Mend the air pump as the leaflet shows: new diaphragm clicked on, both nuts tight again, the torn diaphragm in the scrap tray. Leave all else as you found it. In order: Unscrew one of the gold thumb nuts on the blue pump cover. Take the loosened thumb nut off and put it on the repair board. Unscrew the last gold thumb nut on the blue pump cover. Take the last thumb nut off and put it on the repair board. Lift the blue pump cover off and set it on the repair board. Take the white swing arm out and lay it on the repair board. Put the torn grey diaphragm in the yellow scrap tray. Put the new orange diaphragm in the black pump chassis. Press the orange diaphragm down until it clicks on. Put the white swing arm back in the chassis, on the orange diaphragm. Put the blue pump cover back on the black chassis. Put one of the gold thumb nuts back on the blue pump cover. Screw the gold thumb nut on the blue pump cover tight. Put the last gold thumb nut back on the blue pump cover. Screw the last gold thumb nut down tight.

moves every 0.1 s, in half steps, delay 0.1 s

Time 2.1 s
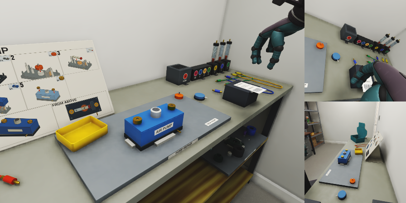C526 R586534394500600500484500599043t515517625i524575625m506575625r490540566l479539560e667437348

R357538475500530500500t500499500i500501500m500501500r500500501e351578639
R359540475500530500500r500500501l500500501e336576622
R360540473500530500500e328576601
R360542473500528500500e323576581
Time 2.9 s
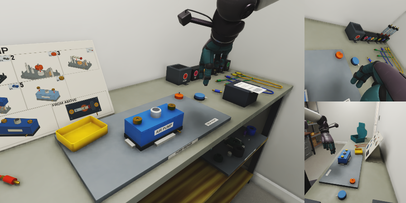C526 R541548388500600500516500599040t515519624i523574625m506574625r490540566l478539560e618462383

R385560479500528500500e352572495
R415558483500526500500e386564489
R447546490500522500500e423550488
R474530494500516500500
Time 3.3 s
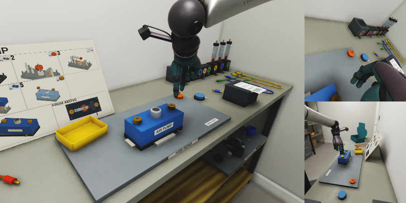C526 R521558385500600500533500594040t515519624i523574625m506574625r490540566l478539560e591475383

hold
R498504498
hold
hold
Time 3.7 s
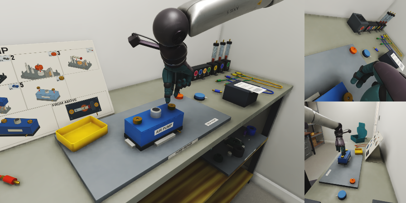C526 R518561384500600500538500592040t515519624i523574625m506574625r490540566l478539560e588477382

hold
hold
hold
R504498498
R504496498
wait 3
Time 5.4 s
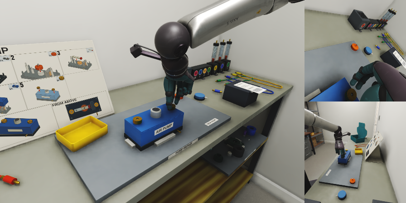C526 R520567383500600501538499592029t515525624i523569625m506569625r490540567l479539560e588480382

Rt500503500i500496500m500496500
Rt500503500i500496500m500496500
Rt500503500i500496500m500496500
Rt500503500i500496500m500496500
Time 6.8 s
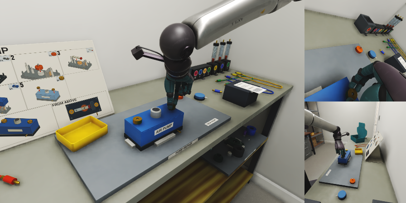C526 R519567383500600500524500597017t516530624i524562625m507563625r491540561l479540555e590478383

R504500498500428500500r500501497l500501498
R504500498500432500500t501514496i499494498m499493497l500501498
R502498498500434500500t501513496r499501498
R504500498500448500500t501515495i499493498r499501499l500501499
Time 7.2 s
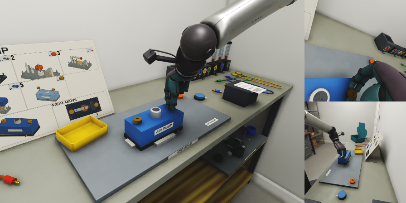C526 R519567383500600500480500598017t516530624i524562625m506563625r491541557l479541552e600471384

R502498498500466502500t500516495i499492498m500492497
Rt499511497i499495499m500495498r500502499l500501499
R502500500t499512496i498493498m500493497
Rt499511497i499494498m500494498
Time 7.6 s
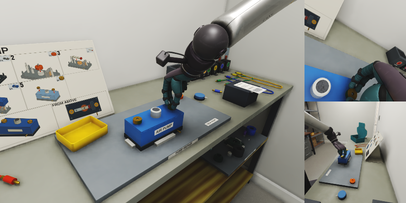C526 R520567383500600500461500592017t517531624i524562625m506563625r490542556l478542551e603468384

Ri499494498
Rm500495498
R502500498500484500500t499508498i499496499m500496499e510498499
R502502498500456500500t499507498i499497499m500497499
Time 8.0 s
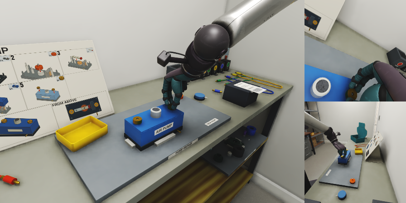C526 R519567383500600500461500592017t516530624i524562625m506563625r490543556l478542551e603468384

R504502498500420500500e544460497
R504504498500390500500t498506498
R506504498500370500500i500498499m501498499
R506504498500358500500t498505499i500499500r500500501l500500501
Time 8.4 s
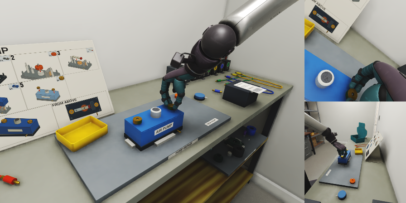C526 R519568383500600500426500567018t516529624i523562625m506562625r490543556l478542551e609459383

R506502498500354500500t499504499m500499500l501499502
R506500500500354500500r500499502
R506500500500354500500e397458478
R506500500500354500500t499504500m500499500r500499502l500500501
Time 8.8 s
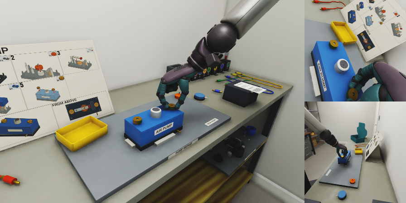C526 R519568383500600501400500495019t516529624i524562625m506563625r490542558l479541552e597445380

R506500502500352500500l500500501
R506500502500352498500i500499500
R504500502500352498500t498503499l500499501e399554488
R504502502500354496500r500500501
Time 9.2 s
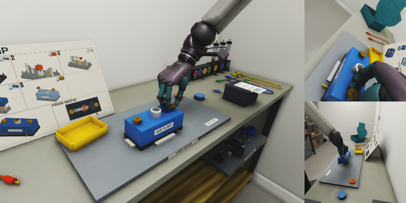C526 R520568383499600501427500432019t516529624i524563625m506563625r490541559l478541553e586447379

R502500500500362496500
R502500500500374496500
R502500500500420498500t499501500i500499500m500499500
R502500500500486498500t501500500i500501500m500500501
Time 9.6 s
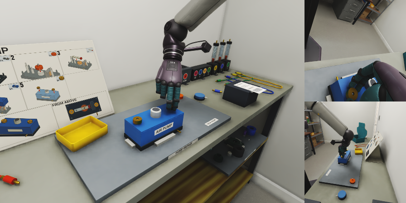C526 R520568383499600501502501400019t516529624i524563626m506563625r490541560l478540554e568456375

R504500500500554500500t500498500i500502500m500502500
R504498500500604500500t500496500i500504500m500504500
R504498500500632500500t500496500i500504500m500504500e589450521
R502496498498644502500t500498500i500503500m500503500
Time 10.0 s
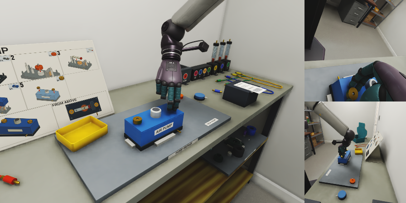C526 R520568383500600501484501401024t516527624i524565626m506566625r490541560l478540554e573454377

R502496496498650502500i500503500m500502500r500500502l500500502
R502496498500652502500t499499500r500498503
R502496498500652502500m500501500r500499504
R504498498500650500500r500499503l500500502
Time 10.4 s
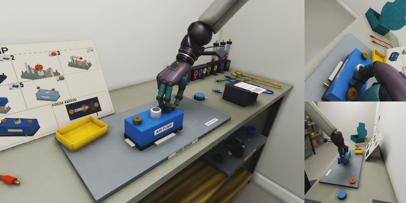C526 R520568383500600500418500442030t516525624i524569626m506569625r490541562l478540556e588446379

R504498496500646500500
R506498496500644500500r500500502e611584523
R506496496500644500500l501499502
R506496496500648500500e549630520
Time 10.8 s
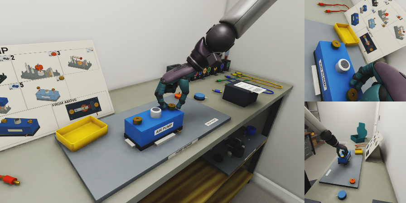C526 R519568383500600500402500519031t515524624i524570626m506570625r490540565l478540558e604449381

R502494498500650500500
R500496498502650500500e443612508
R500496498502652500500
R500496496502652500500e396598492
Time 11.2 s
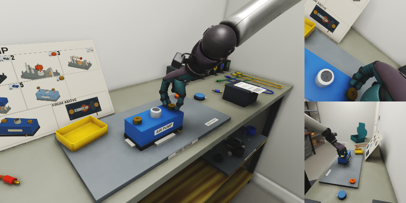C526 R519568383500600499455501589031t515524624i524570626m506570625r490540566l479539559e604471384

R500498496502652500500
R500498496502650498500
R502500496500646498500t500504500i500494500m500495500e398558474
R502502496500632498500e400510476
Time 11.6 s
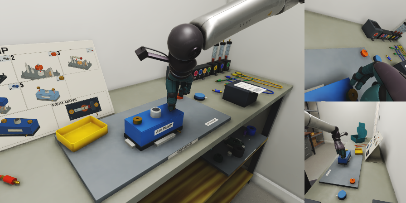C526 R519568384499600500536500593031t515524624i524570626m506569625r490540566l479539559e588484382

R502500496500594498500i500493500m500495500e411466481
R500498496502528498500t500504501i500493500m500495500e444436492
R500496498500460500500i500493500m500495500
R502498496500404500500t500505500i499498499m500499499
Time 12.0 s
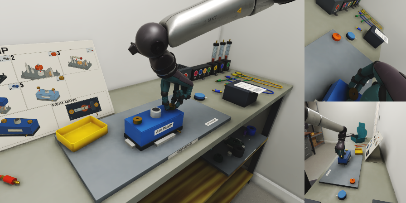C526 R519568383500600501574500568020t515528624i524562626m506564626r490540566l479539559e579480380

R502498496500372500500t500503498i499496498m500497498r500500499e555430516
R502498496500356498500t500505498r500500498l500501498
R504498496500352498500r500500497e587430515
R504496494500350498500r500500497l500500497
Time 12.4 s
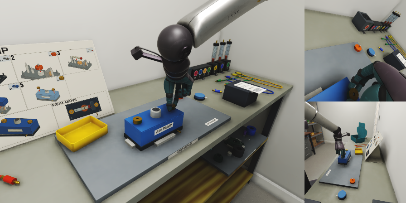C526 R519568383500600500513500599018t515529624i524561625m506563625r490540565l479539558e588465382

R506496494500350500500l500500498e596430503
R506496494500350500500r500501498
R506498496500350502500
R508496497500350502500
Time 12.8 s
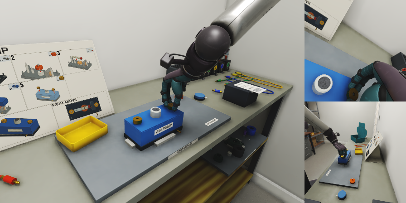C526 R519568383501600500436500577018t515529624i524561625m506563625r490541562l478540556e601454382

R508496499500348502500
R508496499500348500500
R508498501500350500500e460482493
R506498500500350500500e444506498
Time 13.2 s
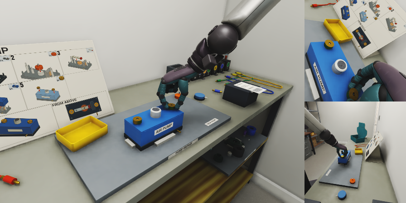C526 R519568383500600501400500504018t515529624i524561626m506563625r490541561l478540556e600446380

R506496502498350500500
R504496502498350498500
R504498502498350498500
R502498502500350498500
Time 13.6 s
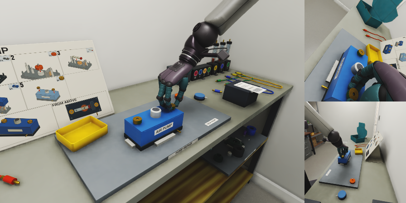C526 R520568383499600501429500429018t515529624i524561626m506563625r490541561l478540556e589452381

R502498502500356498500
R502498502500370498500
R502496500500396498500
R502496500500434498500
